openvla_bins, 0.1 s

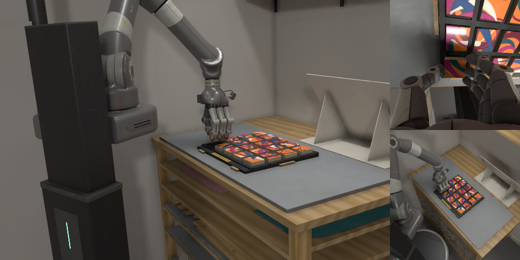R 76 13 1623, 5 99 11, 45 7 -89, 46, tips 0 -35 176, 30 33 178, 0 34 178, -30 32 178. Base. Camera 482, -6 -97 -24

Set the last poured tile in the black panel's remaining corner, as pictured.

128 131 129 128 128 128 53 128 128 128 128 128 128 128 128 128 128 128 128 128 128 128
